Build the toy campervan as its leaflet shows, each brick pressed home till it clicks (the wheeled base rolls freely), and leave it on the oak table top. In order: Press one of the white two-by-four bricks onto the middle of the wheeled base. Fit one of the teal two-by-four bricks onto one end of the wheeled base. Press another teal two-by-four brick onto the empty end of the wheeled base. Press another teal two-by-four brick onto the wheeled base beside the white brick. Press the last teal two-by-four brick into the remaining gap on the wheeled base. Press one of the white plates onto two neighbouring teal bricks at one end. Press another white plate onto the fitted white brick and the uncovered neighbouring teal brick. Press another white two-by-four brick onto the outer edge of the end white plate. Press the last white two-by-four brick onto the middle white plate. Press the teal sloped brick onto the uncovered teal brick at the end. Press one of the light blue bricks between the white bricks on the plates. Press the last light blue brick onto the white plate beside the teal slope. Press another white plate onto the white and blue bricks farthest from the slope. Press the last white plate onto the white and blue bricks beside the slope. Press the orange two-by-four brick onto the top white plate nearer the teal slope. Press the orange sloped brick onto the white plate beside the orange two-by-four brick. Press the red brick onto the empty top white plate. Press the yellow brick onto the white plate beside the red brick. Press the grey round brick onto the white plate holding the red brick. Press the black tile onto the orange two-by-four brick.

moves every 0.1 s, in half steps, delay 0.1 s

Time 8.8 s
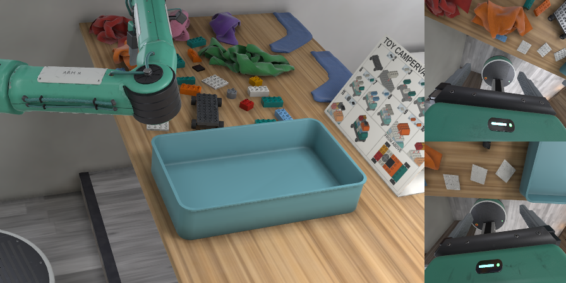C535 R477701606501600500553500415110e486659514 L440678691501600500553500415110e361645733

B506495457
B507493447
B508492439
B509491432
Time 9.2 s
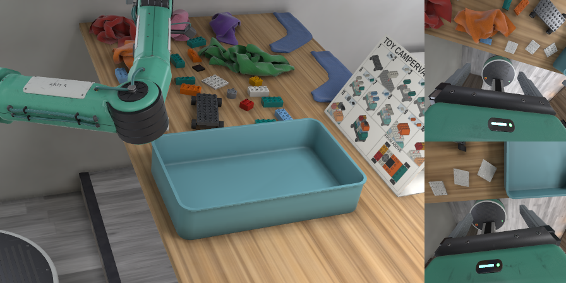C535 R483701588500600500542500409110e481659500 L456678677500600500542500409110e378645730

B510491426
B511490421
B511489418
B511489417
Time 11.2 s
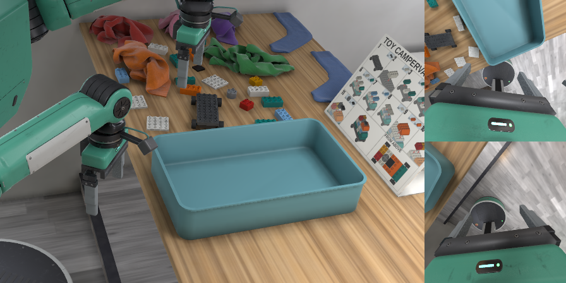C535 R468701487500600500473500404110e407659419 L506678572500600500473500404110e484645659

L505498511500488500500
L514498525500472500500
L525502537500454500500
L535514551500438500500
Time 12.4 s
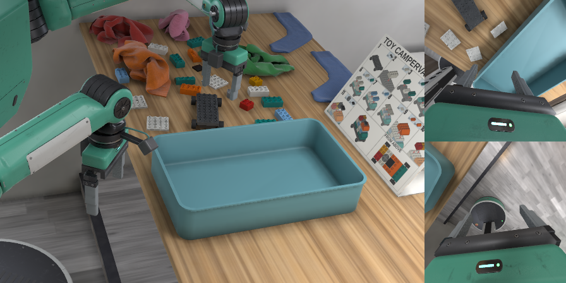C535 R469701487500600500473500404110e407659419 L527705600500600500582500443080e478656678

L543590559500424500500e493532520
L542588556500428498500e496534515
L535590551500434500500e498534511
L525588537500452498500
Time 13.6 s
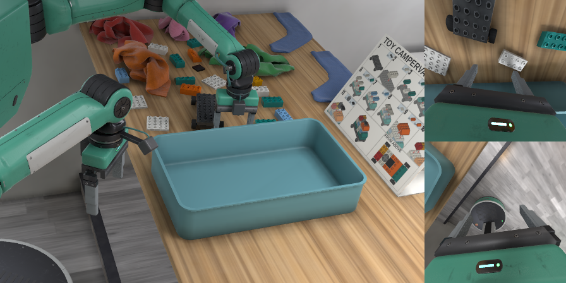C535 R468701487500600500473500404110e407659419 L539746617500600500599500513080e477673684

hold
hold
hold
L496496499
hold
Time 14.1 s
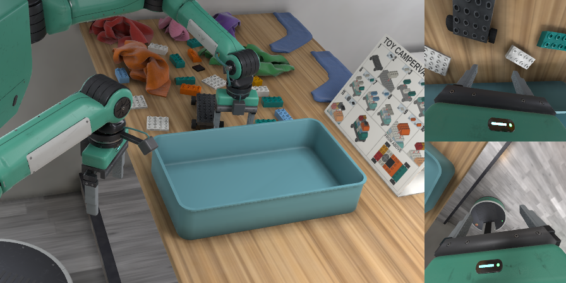C535 R469701487500600500473500404110e407659419 L539746617500600500599500512080e477673684

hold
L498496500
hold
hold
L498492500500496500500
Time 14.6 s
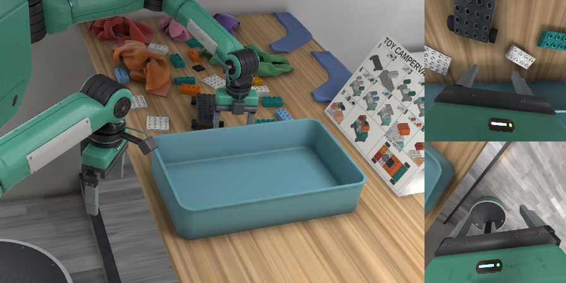C535 R469701487500600500473500404110e407659419 L539745617500600500599500512080e477672684

L498480500500488500500
L498454500502472500500
L498430500504454501500
L498416500504440501500
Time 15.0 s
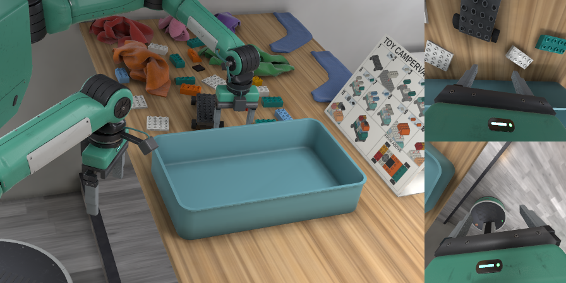C535 R469701487500600500473500404110e407659419 L539739617500600501596500526080e476669684

L498418500504430501500e502466491
L496442501503424503500e503470489
L496466501503422503500
L496486501503424503500
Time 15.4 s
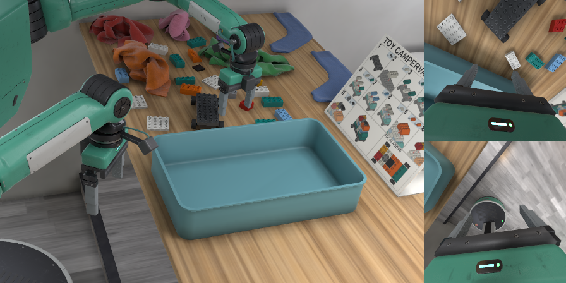C535 R468701487500600500473500404110e407659419 L539726617498600502576500565080e476664683

L496494501503424503500
L496498501503424505500
L498498500503424505500
L498500499501424504500
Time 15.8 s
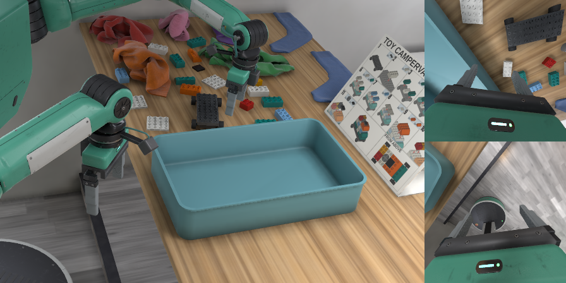C535 R469701487500600500473500404110e407659419 L538724618493600501523500597080e477663682

L496500499501422504500e501496498
L496498501499422504500
L498496499499424504500
L500498498499424504500
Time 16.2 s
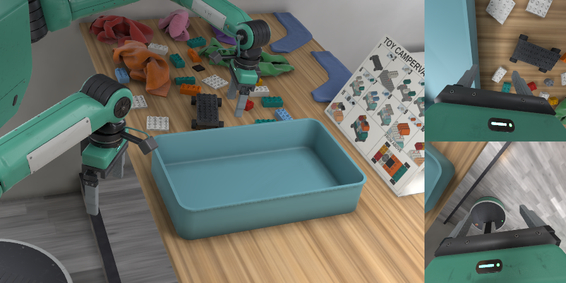C535 R469701487500600500473500404110e407659419 L538725617491600497474500597080e476663683

L500498498499424502500
L498500499497424503500
L498502499497424503500e492500510
L500518498497424503500
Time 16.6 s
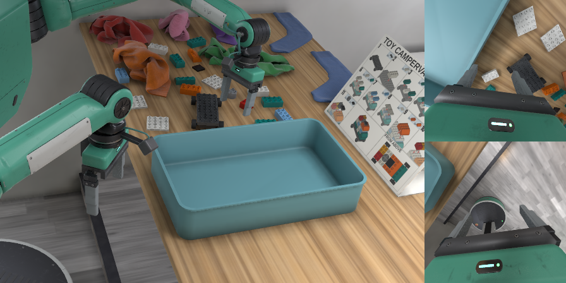C535 R469701487500600500473500404110e407659419 L538725617492599490422500563080e474663686

L501536498497422503500
L500558500497424503500
L500568502496430501500
L500568500496444499500e499518504
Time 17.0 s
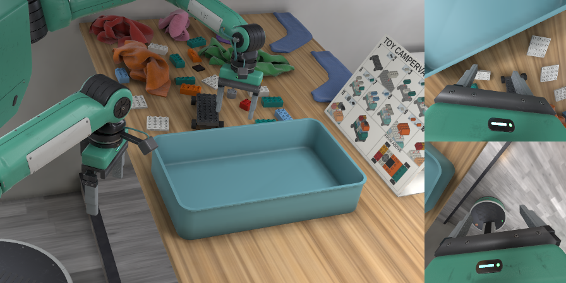C535 R469701487500600500473500404110e407659419 L539732617497599485402500519080e473666688

L500558500498460499500
L500536500500478500500
L498518500500490500500
L498504499
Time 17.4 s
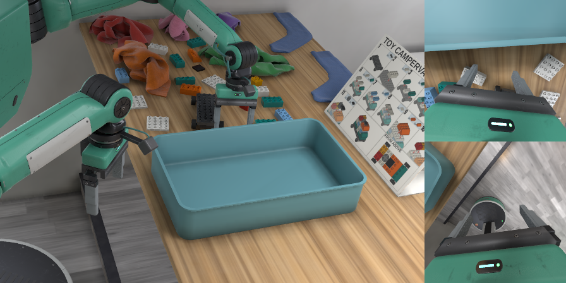C535 R469701487500600500473500404110e407659419 L539745617502598483401500488080e473669689

hold
hold
hold
L505496505500506500500
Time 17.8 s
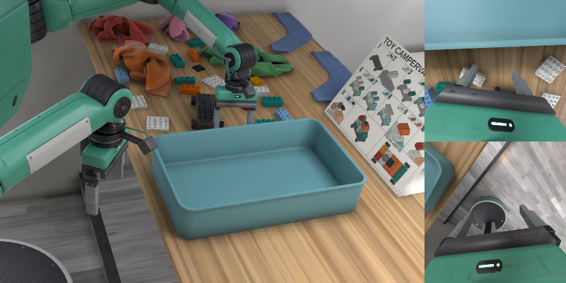C535 R468701487500600500473500404110e407659419 L539745617502598483401500487080e473669689

L515494513500512500500
L534494529500526500500
L549496542500538500500
L549500542500540500500
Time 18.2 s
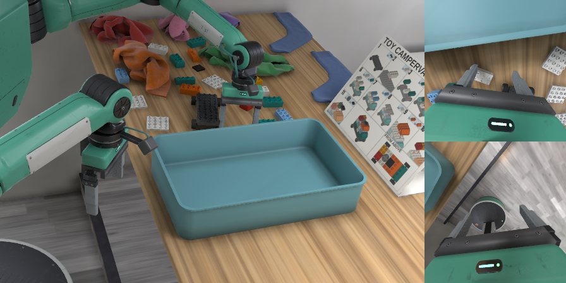C535 R468701487500600500473500404110e407659419 L544745621500598482400500501080e473670688

L539504532500532498500
L521504518500518498500
L506502507
hold
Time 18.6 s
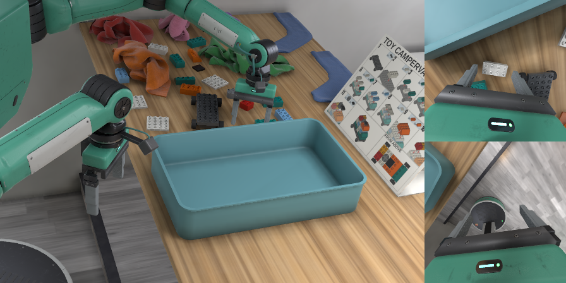C535 R469701487500600500473500404110e407659419 L551746627496598482402500520080e476672685

L498498500
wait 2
L498506500
L498516500
L498524500
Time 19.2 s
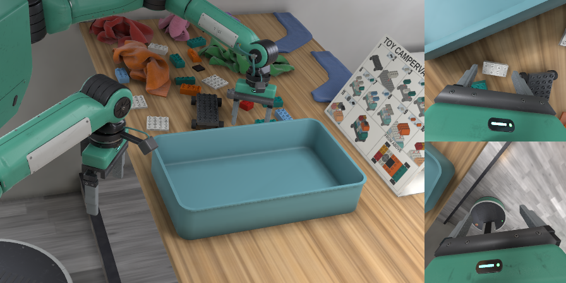C535 R468701487500600500473500404110e407659419 L551747627496598483402500520080e476673685

L498528500
L498524500
L496518501
L496508499
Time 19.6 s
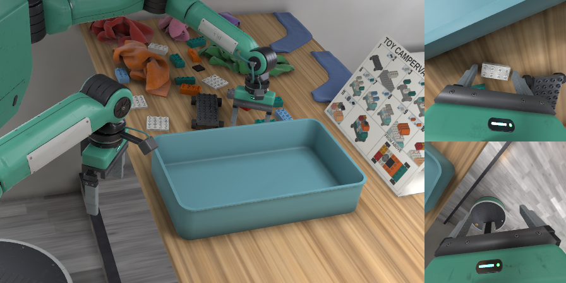C535 R469701487500600500473500404110e407659419 L551752627496598483402500520080e477675684

hold
hold
L500496500500500500460
L500496500500500500460
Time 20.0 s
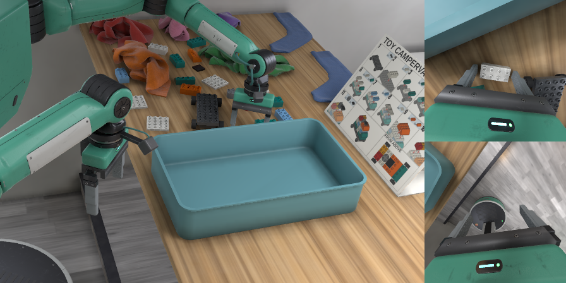C535 R469701487500600500473500404110e407659419 L551754627496598483402500520080e477675684

L498498500500500500460
L496498499500500500490
L498498500500500500490
L498498500500500500490
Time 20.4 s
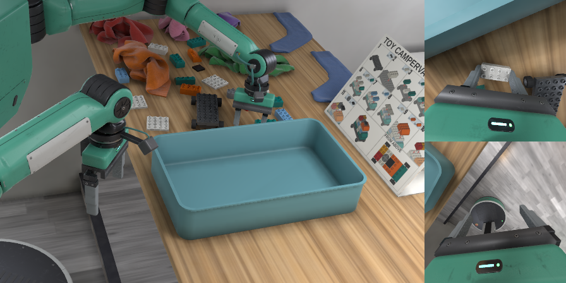C535 R469701487500600500473500404110e407659419 L551753627496598483402500520063e477675684

hold
hold
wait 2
L498488499
L496476501
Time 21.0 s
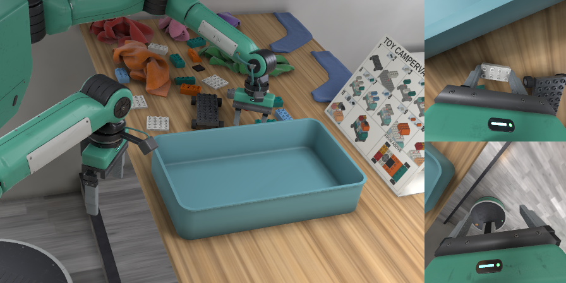C535 R469701487500600500473500404110e407659419 L551753627496598483402500520062e477675684

L489452507500498500500
L477436516500496500500e481470523
L454442532500490500500
L430460552500484500500
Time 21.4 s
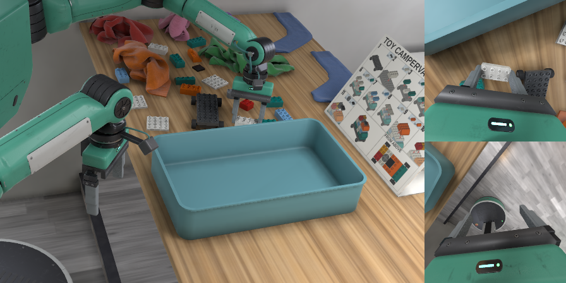C535 R469701487500600500473500404110e407659419 L548744630497598482402500517062e474672687

L411480567500480500500
L404492573500478500500
L413498564500480502500
L426500553500484502500
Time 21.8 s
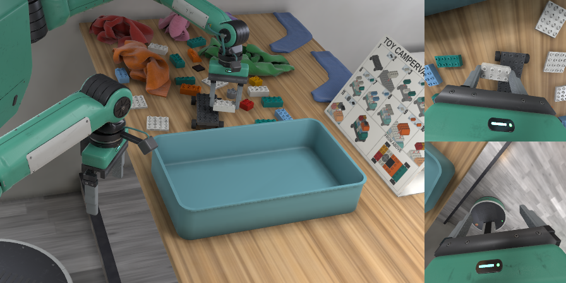C535 R468701487500600500473500404110e407659419 L531740643500598482400501503062e458671704

L452498532500490502500
L475498516500494502500
L491498504
hold
